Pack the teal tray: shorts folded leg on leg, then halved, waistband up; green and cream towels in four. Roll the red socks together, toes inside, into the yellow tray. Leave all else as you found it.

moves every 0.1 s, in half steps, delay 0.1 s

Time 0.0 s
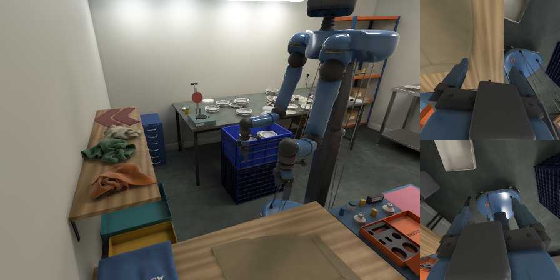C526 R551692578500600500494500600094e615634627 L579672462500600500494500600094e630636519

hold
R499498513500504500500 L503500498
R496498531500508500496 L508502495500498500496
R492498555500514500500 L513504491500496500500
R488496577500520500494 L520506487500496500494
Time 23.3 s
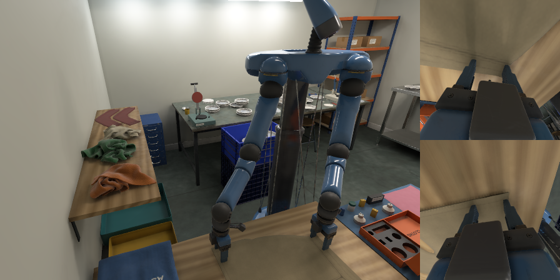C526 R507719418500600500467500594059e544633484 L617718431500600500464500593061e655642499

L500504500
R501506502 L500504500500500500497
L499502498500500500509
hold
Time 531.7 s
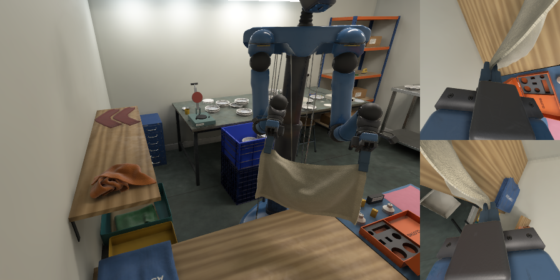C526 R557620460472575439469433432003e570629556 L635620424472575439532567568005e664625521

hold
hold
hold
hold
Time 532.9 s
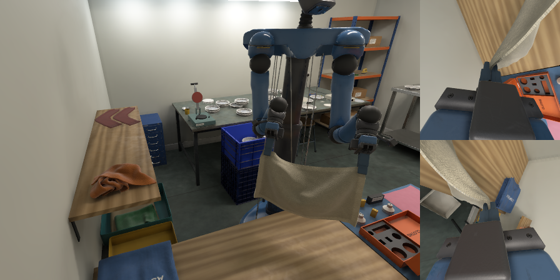C526 R557623460472574439469433432003e571631556 L635623424472575439531567568005e664628521

R500550500e499542506 L500548500e500544504
R500546500e500542504 L500546500e502542503
R500540500e500540500 L501540502e501540502
R501538502e500540500 L501538502e500540500
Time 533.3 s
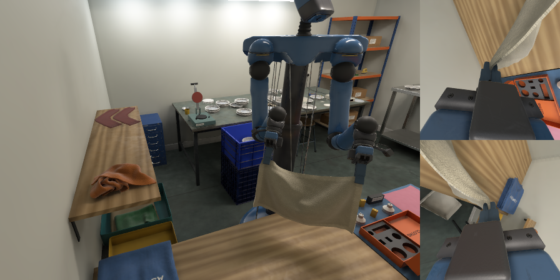C526 R557634460472574439469433432003e570641557 L635634424472575439531567568005e665637522

R501538502e500540500 L500538500e500540500
R500538500e500540500 L500536500e499538498
R500538500e500540500 L500538500e500540500
R500538500e499540498 L500538500e500540500
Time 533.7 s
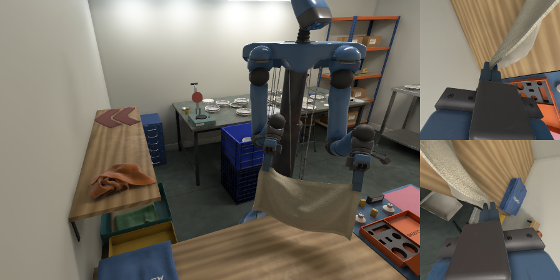C526 R557643460472574439469433432003e570649557 L635643424472575439531567568005e665646522

R501538502e500540500 L500538500e500540500
R499536503e499538498 L501534502e499538498
R498528501e500536493 L501528502e498536494
R500514500e501524490 L500514500e498524494
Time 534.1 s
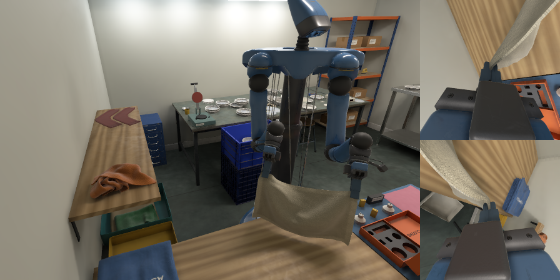C526 R557651460472574439469433432003e570658557 L635651424472575439531567568005e665654522

hold
hold
L499500503
hold
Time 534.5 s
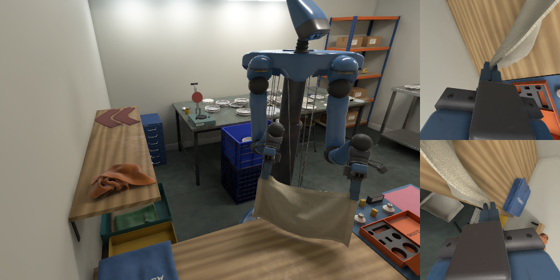C526 R557652460472574439469433432003e571661555 L635652424472575439531567568005e664657521

hold
hold
hold
hold
hold
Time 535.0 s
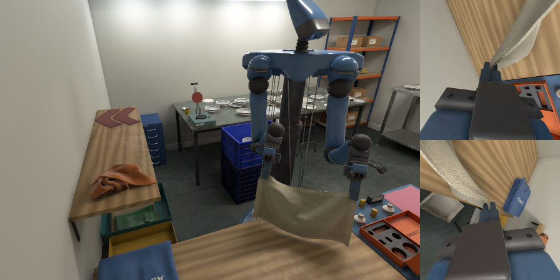C526 R557652460472574439469433432003e571661556 L635652424472575439531567568005e664657521

hold
hold
hold
hold
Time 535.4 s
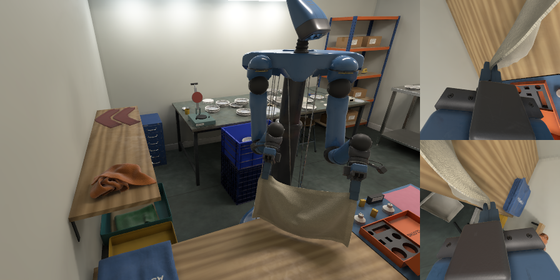C526 R557652460472574439469433432003e571661556 L635652424472575439531567568005e664657521

hold
hold
hold
hold
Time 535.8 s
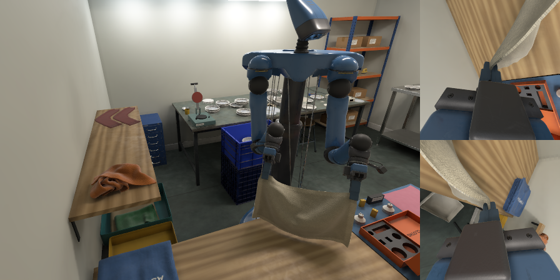C526 R557652460472574439469433432003e571661556 L635652424472575439531567568005e664657521

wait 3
R497508499 L501508497
R492518495 L503518493
R487530491 L502530489
R486538490 L501538483
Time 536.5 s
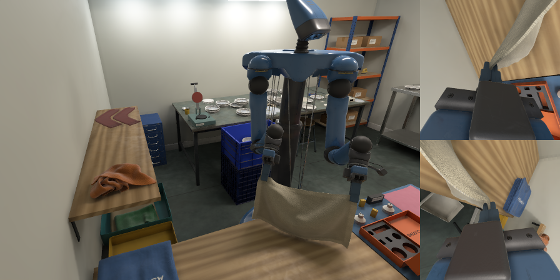C526 R556655459472574439469433432003e570662556 L635655423472575439531567568005e665658522

R484540486500498500500 L500540481
R483538485 L499538479498500501500
R483536480 L495536477
R485534476498500501500 L492534477
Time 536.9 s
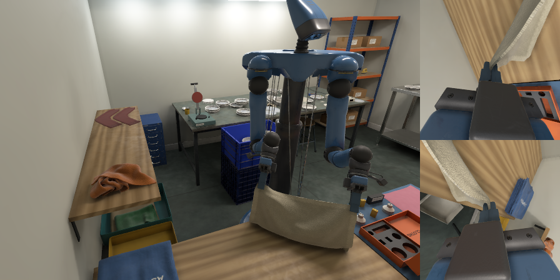C526 R553664456472574439469433432003e569662559 L635664418472574439531567567005e665658523

R487532473 L487532473498500501500
R487530473 L486530471
R488528470 L483528470
R487528468497500499500 L483528470
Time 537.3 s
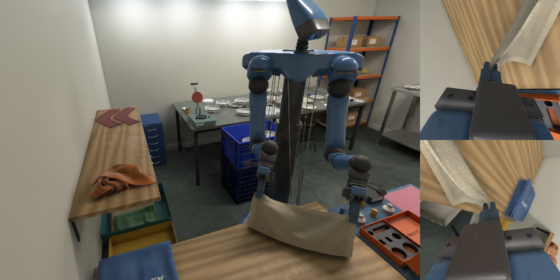C526 R550671450472574439470433433003e568662558 L632671412472574439531568567005e665657521

R488530470 L483528470498500501500
R488530470 L484528472
R486528471498500501500 L484528472498500501500
R486528471 L486530471
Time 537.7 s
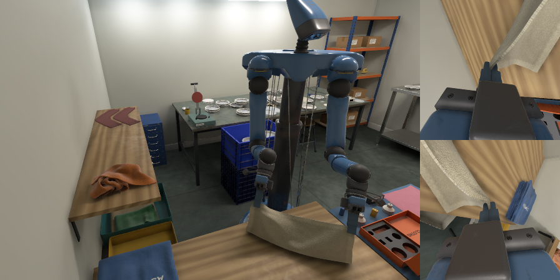C526 R547678442472573438470432434003e567661555 L629678405471573438530568566005e663655517

R486530471498500501500 L487528468497500502500
R485528469 L486528471
R486528471498500501500 L486528471497500499500
R486530471 L486530471497500499495
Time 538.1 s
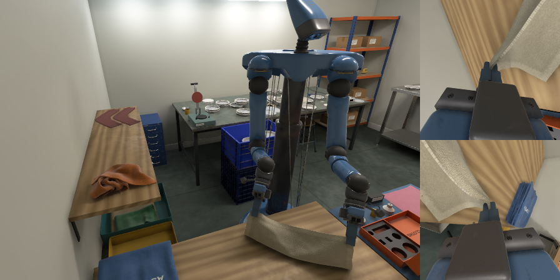C526 R544684435471572437470431435003e566659551 L625684398471572437530570565005e662653513

R486530471497500502500 L486530471497500502500
R487530473 L485530474
R487530473498498501500 L485530474498500501500
R487532473498498501500 L487532473496500500500
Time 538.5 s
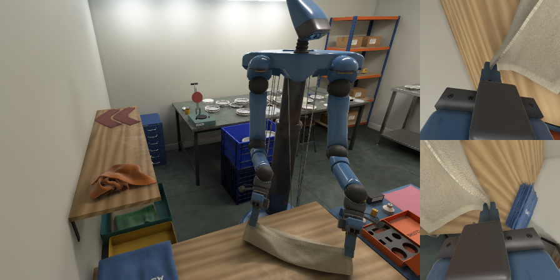C526 R541691429471571435471429436003e565657547 L622691392470571436529571564003e660649508

R488534474497500502500 L487534473
R489532476 L488532474497500502500
R491526482498500501500 L493524481
R494518487498500501500 L495518489
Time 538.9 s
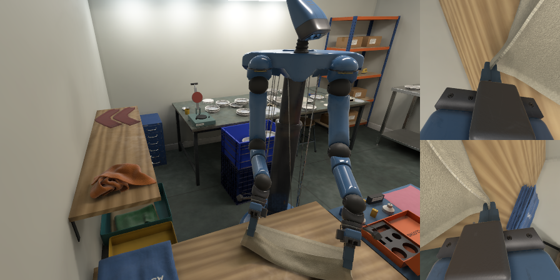C526 R538699423470569434472428437003e564654542 L620699386469569434529573562003e657642501

R498508494 L497508495
hold
hold
hold
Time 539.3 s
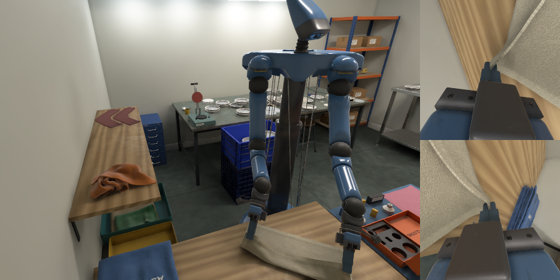C526 R537701421470569434472427438003e564653540 L619701384469569434529573562003e657639498

L500500500
hold
R499498506498500501500 L504498502498500501500
R498494511 L510492505
R496488519497500499500 L519488511497500499500
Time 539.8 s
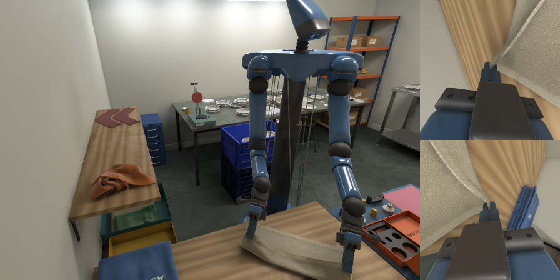C526 R537701422469568433472427438003e564653540 L620701385469568434528573562003e657640498

R495486529496500500500 L526486519496500500500
R499492536 L530490524
R502496537497500502500 L527496528497498502500
R505502534497500502500 L524502530497498502500
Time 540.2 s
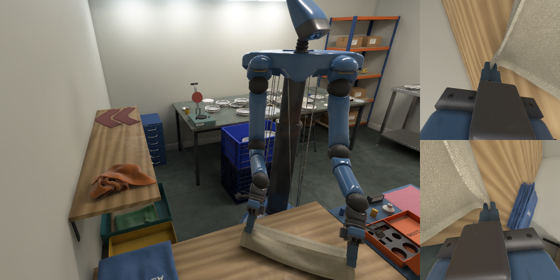C526 R537698429469566432472425440003e564657547 L625698389469567432528575561003e660647505

R510506534497500502500 L521506532496500500500
R514506534497500502500 L517508534496502500500
R516508532497500502500 L515510535497500502500
R516510532497500502500 L515510535497500502500
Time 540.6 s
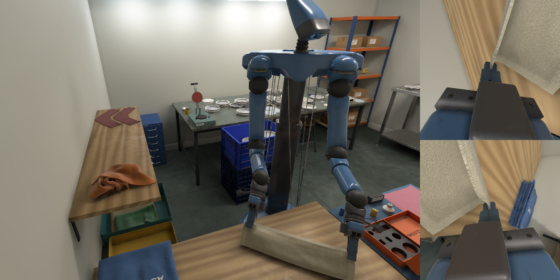C526 R539700436469565430473424441003e565661556 L629700396469564430527576559003e663654514

R516512532497500502500 L514512534497500502500
R516514532497500502500 L514514534497500502500
R515514531497500502500 L516516532497500502500
R514518529497500502500 L515518531496500500500
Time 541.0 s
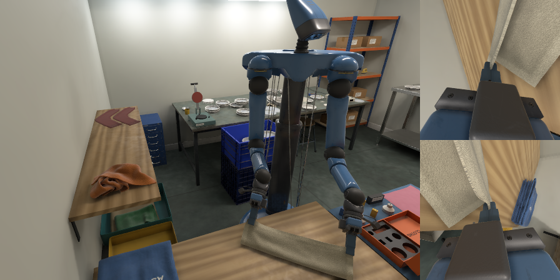C526 R543703444468562429474422443003e567664564 L633703404468562429526578557003e666659523

R514520529 L514518529
R513522527497500502500 L513520527497500502500
R513524527496500500500 L513526527497500502500
R512526526496500500500 L512526526
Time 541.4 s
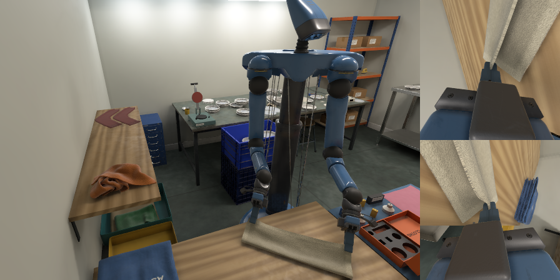C526 R546707450467561428475420445003e568666571 L636707410467560427525580555003e668662531

R511526524497500502500 L512526526497500502500
R511526521 L510524522
R508520516498500501500 L508520516
R504512509 L504512509
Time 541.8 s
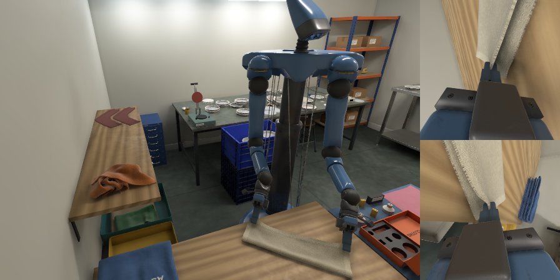C526 R548713455467559427475419446003e569667577 L638713416467559426524581554003e669664536

R502504503
L500500500
L500500500
hold
L500498500497500499500
